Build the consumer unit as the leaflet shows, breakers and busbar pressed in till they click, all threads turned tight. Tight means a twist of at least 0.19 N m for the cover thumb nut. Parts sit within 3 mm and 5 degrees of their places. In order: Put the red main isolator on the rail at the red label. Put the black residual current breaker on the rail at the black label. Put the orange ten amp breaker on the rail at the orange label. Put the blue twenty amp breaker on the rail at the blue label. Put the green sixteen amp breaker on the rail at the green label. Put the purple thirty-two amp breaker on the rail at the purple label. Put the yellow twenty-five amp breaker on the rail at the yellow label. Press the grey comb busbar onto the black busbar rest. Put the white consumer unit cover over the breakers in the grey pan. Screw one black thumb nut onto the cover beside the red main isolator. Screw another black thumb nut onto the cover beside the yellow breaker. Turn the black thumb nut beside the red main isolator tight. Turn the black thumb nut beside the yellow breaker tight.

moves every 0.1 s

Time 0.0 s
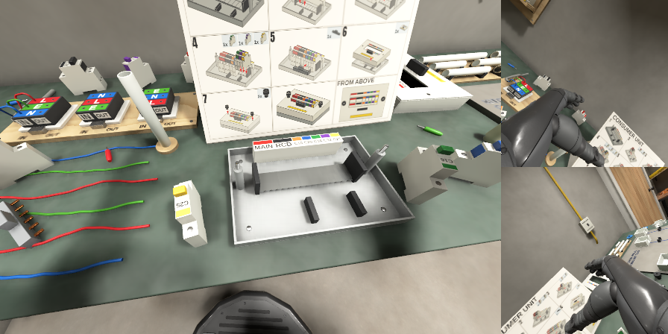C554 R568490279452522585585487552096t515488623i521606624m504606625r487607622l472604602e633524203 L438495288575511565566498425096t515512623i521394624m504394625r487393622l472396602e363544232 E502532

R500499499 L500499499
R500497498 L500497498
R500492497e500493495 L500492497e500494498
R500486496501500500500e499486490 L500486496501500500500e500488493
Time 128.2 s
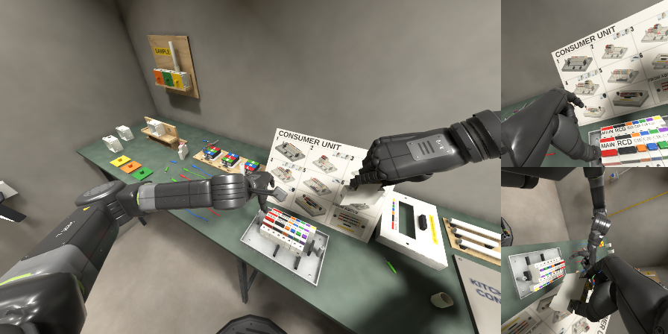C540 R560563307499591542400500496025t514520624i515575626m506545563r490543556l478542551e625573257 L511604336532594514474523406055t515501624i515406625m507457574r490459565l479460559e410581308 E510539

R488530493500476500500 L440508530506484497500e454498473
R488531494499476500500 L440507529504484498500e457495473
R489533496499477500500 L439506528501485498500r500501501l500501500e460493472
R490534498500477500500 L439504527499485497500e464489472
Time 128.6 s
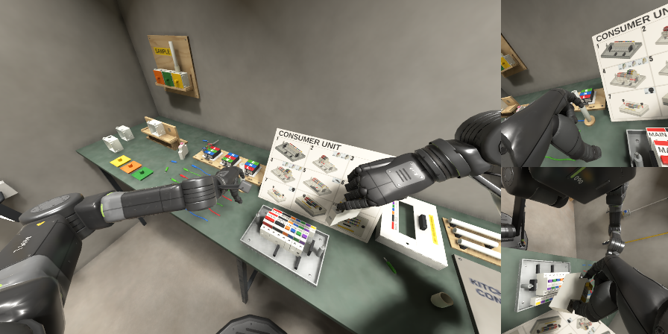C540 R555575305485591539407500464025t514520624i515575626m506545563r490543556l478542551e622581257 L488607349531591526495529404055t515501624i515406625m507457574r490460566l479461559e393580297 E510539

R490537500500477500500 L438504528496486496500e466485472
R490538501500476500500 L438503527494486495500e469483473
R491541503500476500500 L437503527492488494500e472482473
R492544505500477500500e491511504 L437504526492489493500e475482474
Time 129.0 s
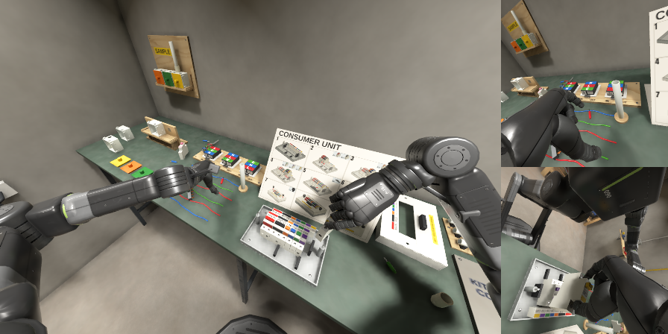C540 R551591306473591532423500437025t514520624i515575626m506545563r490543556l478542551e617590259 L463609360533591525515521403055t515501624i515406625m507457574r490460566l479461559e381573286 E510539

R492547506500478500500e492508504 L437505526492490492500
R494547505500479500500e493506505 L438508524492491491500
R496540504501482500500e495503505 L440515522492492490500
R499530502501487500500e497501503 L446521519493493491500
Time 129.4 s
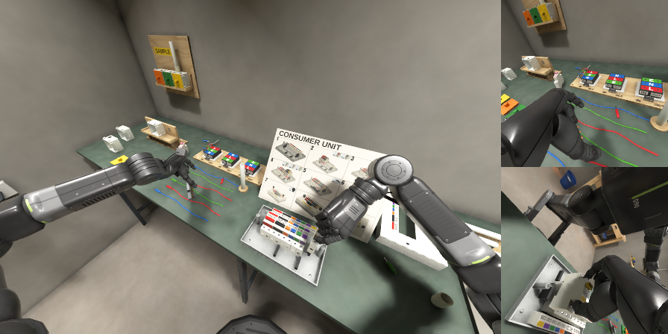C540 R548607307465591524441499419025t514520624i515575626m506545563r490543556l478542551e615593260 L442612368540590520527509404055t515501624i515406625m507457574r490460566l479461559e374568277 E510539

R500516501501493500500 L461525512495495493500
L478523505497497495500
L491516500498498497500
hold
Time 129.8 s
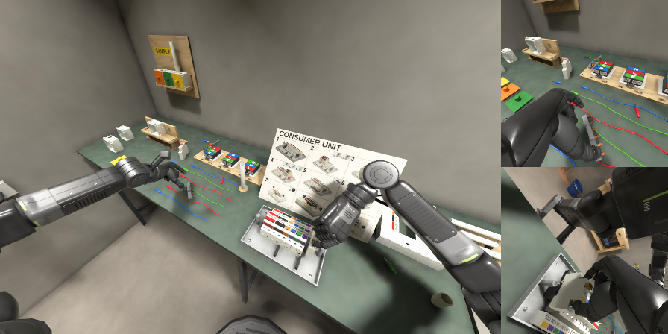C540 R548614308463591522449500414025t514520624i515575626m506545563r490543556l478542551e614593260 L428622373547587516534500406055t515501624i515406625m507457574r490460566l479461559e373568275 E510539

hold
hold
hold
R501499499
R503499499 L503499499
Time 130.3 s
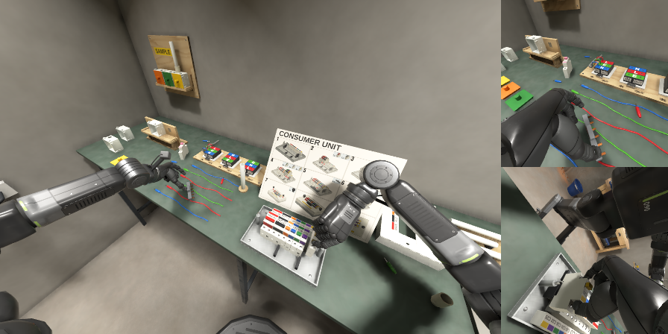C540 R548614308463590522449500414025t514520624i515575626m506545563r490543556l478542551e614593260 L428622373547587517534499406055t515501624i515406625m507457574r490460566l479461559e373568275 E510539

L504499499
hold
hold
hold
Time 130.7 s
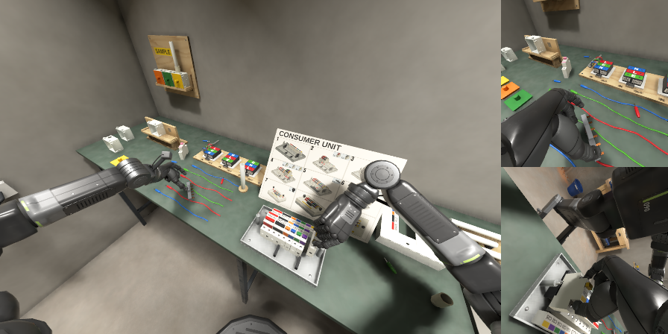C540 R548614308463590522449500414025t514520624i515575626m506545563r490543556l478542551e614593260 L429622373547587516534499406055t515501624i515406625m507457574r490460566l479461559e373568275 E510539

R499499501500500499500
R497500502
R496500503499500499500
R497500503
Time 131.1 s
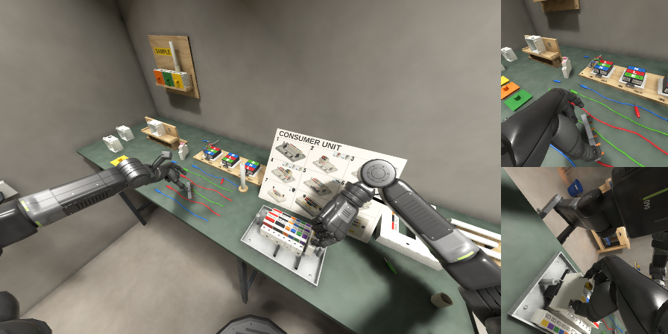C540 R547614309465591521449500414025t514520624i515575626m506545563r490543556l478542551e613593262 L429622373547587516534499406055t515501624i515406625m507457574r490460566l479461559e373568275 E510539

R498499502
R498500501
R498499501
R499499500
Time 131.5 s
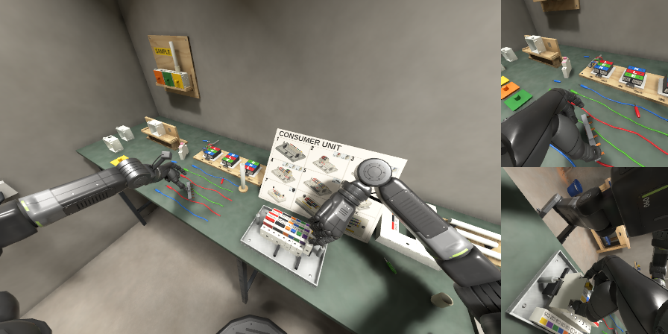C540 R546614310465591521449500414025t514520624i515575626m506545563r490543556l478542551e612593263 L429622373547587516534499406055t515501624i515406625m507457574r490460566l479461559e373568275 E510539

hold
hold
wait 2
R501500499
R501502499
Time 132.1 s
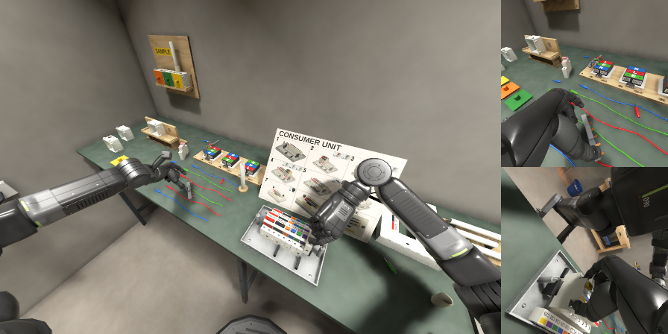C540 R546614310465591521449500414025t514520624i515575626m506545563r490543556l478542551e612593263 L429622373547587517534499406055t515501624i515406625m507457574r490460566l479461559e373568275 E510539

R501504499499500501500
R501505499
R501505499
R501505499
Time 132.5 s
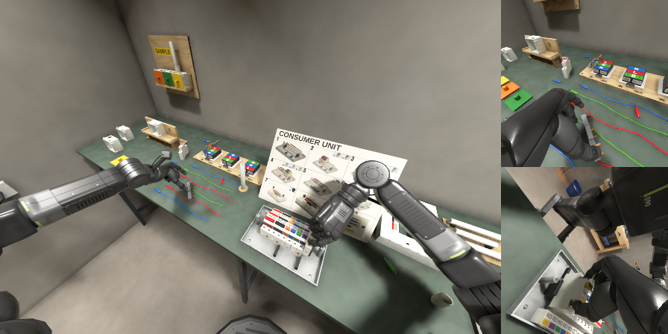C540 R546616310464591520449498414025t514520624i515575626m506545563r490543556l478542551e612594262 L429622373547587517534499406055t515501624i515406625m507457574r490460566l479461559e373568275 E510539

R501505499
R501505499
R501505499
R501504499
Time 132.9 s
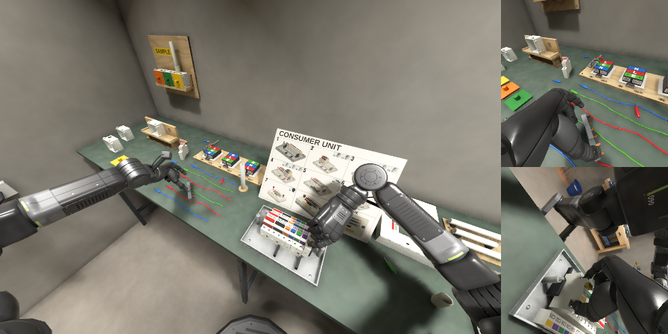C540 R546618310464591520449498414025t514520624i515575626m506545563r490543556l478542551e612595262 L429622373547587516534499406055t515501624i515406625m507457574r490460566l479461559e373568275 E510539

R501505499
R501505499
R500505498
R500505498
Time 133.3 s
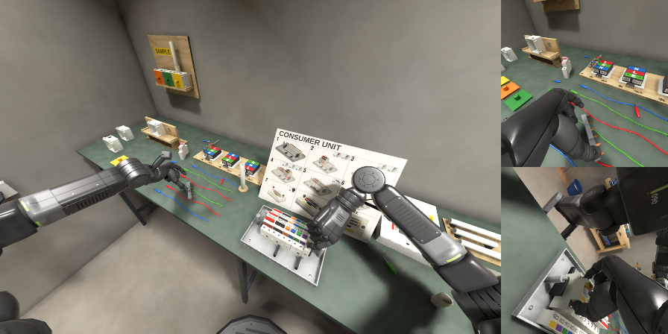C540 R546621310464591520449498414025t514520624i515575626m506545563r490543556l478542551e612596261 L429622373547587516534499406055t515501624i515406625m507457574r490460566l479461559e373568275 E510539

R500505498
R501505499
R501503499
R501503499
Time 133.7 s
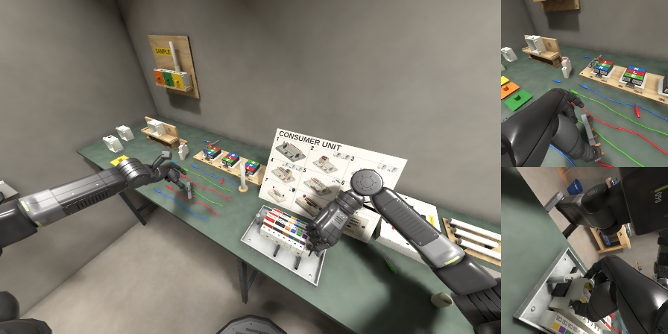C540 R546623310464591520449498414025t514520624i515575626m506545563r490543556l478542551e611597261 L429622373547587516534499406055t515501624i515406625m507457574r490460566l479461559e373568275 E510539

R501503499
R501504499
R501506499
R501507499
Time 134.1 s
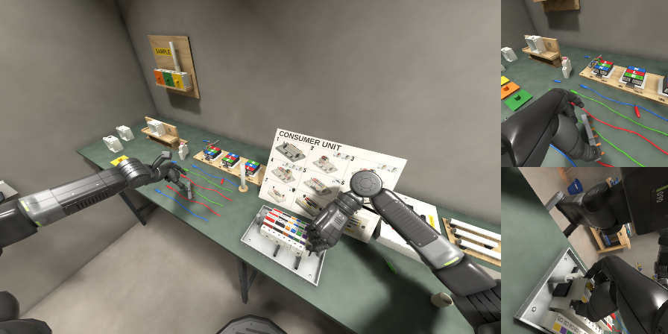C540 R546624310464591520449499414025t513520624i514575626m506545563r490543556l478542551e611597260 L429622373547587517534500406055t515501624i515406625m507457574r490460566l479461559e373568275 E510539

R501509499500500499500 L501499500
R501511500
R501512500
R501514500
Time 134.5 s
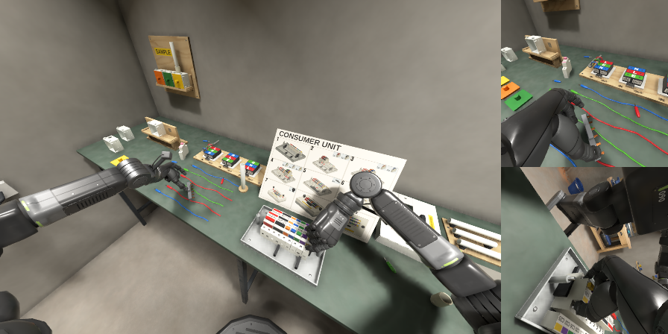C540 R546625310464591521449499414024t512521624i514575625m506545563r490543556l478542551e612597260 L429622373547587517534500406055t515501624i515406625m507457574r490460566l479461559e373568276 E510539

R501516500
R501518500
R501500501500500500500
R500500500500500499500
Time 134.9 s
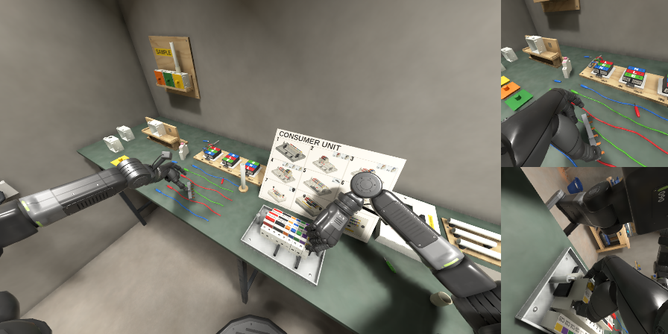C540 R546625310463590521448499414024t511521624i514575625m506545563r490543556l478542551e612598261 L429622373547587517534500406055t515501624i515406625m507457574r490460566l479461559e373569276 E510539

R500500500500499499500
hold
hold
hold
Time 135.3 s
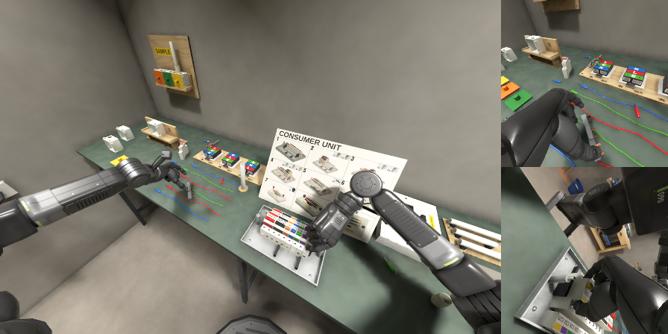C540 R546624310463591521449499414024t513521624i514575626m506545563r490543556l478542551e611597260 L429622373547587517534500406055t515501624i515406625m507457574r490460566l479461559e373568275 E510539

R500500499500500499500
R500498499
hold
hold
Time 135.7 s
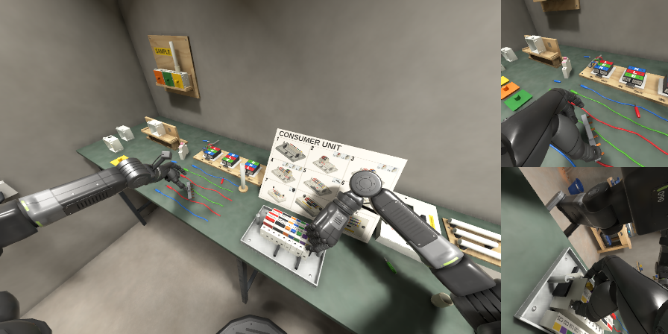C540 R546624310464591520449499414025t514520624i515575626m506545563r490543556l478542551e611597260 L429622373547587517534500406055t515501624i515406625m507457574r490460566l479461559e373568275 E510539

R501500499t501512498i502488498 L500510499t501496500i500503500
R501502498t500504499i500496499 L500521499t501490500i500509500
Rt500499500i500501500 L501528499t500487500i500513500
Rt500499500 L501524500t500487500i500512500
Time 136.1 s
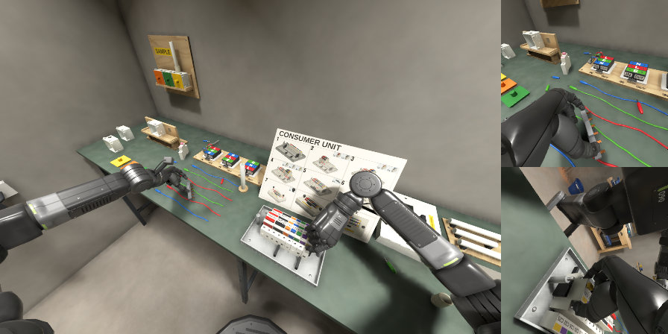C540 R546625309464591521449499414027t513519624i514576625m506545563r490543556l478542551e611597260 L429629373547587516534499406041t515492624i515415625m507457574r490460566l479461559e374571276 E510539

Rt500499500i500502500 L501517500501500500500t500488500i500512500
R500499499t501498500i500503500 L500510500t500490500i500512500
R500495499t501494500i500506500m500499502r500499501l500499501 L501504499t500491500i500512500
R500489499t502488500i501512500m500499506r500499502l500500503 Lt500492500i500510500
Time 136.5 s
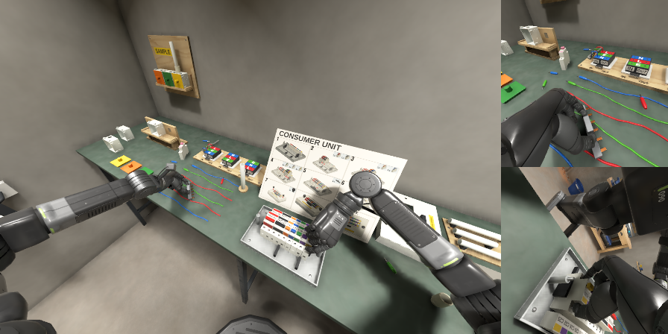C540 R546625309464591520449499414030t513517624i514578625m506545563r490543556l478542551e611597260 L429634373547586517534500406022t515480624i515428625m507457574r490460566l479461559e375573276 E510539

R501479499500500500500t501491500i500508500m500498507r500500505l500499504 L501499499t500492500i500505500
R501473499t501495500i500503500m500499507r500499504l501497504 Lt500500499i500503499
R501473500m500500505r500499507l501498505 L501496499t500496499i501507498m500500498r500499498l500499499
R501477501m500501504r500499505e504486507 L501490500t500491497i501512496m500500497r500500497l501500497
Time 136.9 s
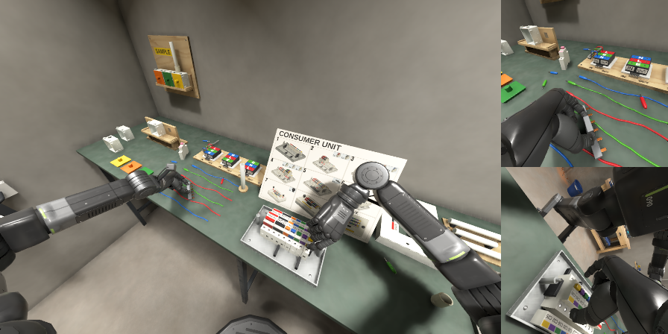C540 R546615309464591520449499414043t515507624i515587626m506543572r490541562l478539557e612594263 L429634373547587517534500406017t515477624i515433625m507457574r490460566l479461559e375573276 E510539

R501485500r500499504e505488504 L500476503t501489498m500500497r500500497l501500497
Rr500500502l501500501 L500463505t501492499i501507499m500500497r500500497l501499497
Rr500500501 L501452504t501494499i501505499m500500497r500500497l500500498
Rl500500501 L502448499m500500497r500500497l500500498
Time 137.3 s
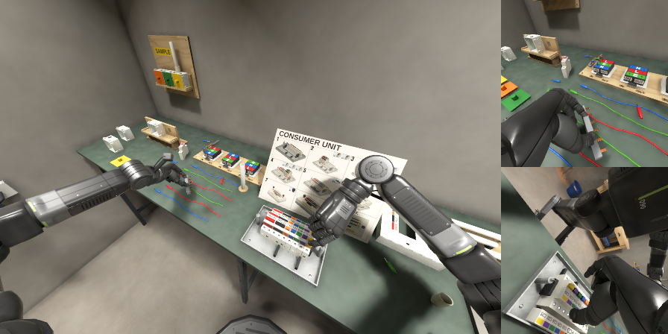C540 R546612310464591520449499414043t515507624i515586626m506544574r490540566l479539559e613591264 L429622375547586517534500406017t515477624i515434625m507457569r490460562l479460555e374569276 E510539

L503460487499500500500t500494499m500500497r500500497l500500498
L504476478t500493499i501507499m500500497r500499498l500499498
L503490481t500492498i501508498m500500497r500499498
Lt501490498i501510498m500499498l500499499
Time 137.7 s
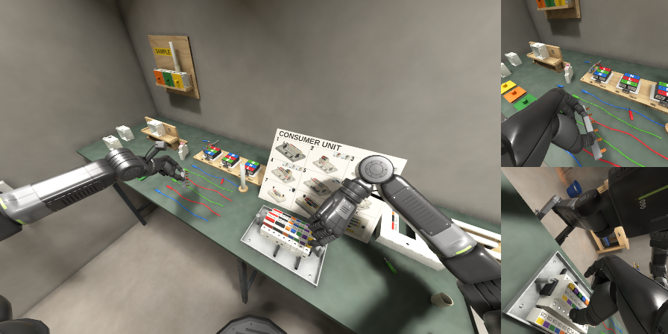C540 R546612310464591520449499414043t515507624i515586626m506544574r490540566l478539560e613591264 L430611369547587517534499406017t515477624i515434625m507456566r490459559l479460553e371565272 E510539

L501499498t501494499i501506499m500499498r499499498l500499499
Lm500499499
Lr500499500
Lm500500501 B499498501
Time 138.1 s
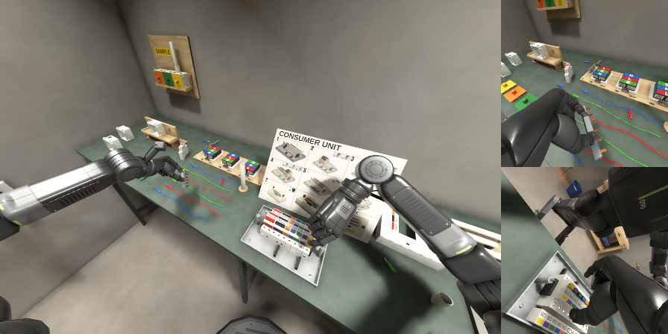C540 R546612310464591520449499414043t515507624i515586626m506544574r490540566l478539560e613591264 L430611368547587516534499406017t515477624i515434626m507455564r490459557l478459552e371565272 E510539

B495491506
B489481513
B483470520
B479462525
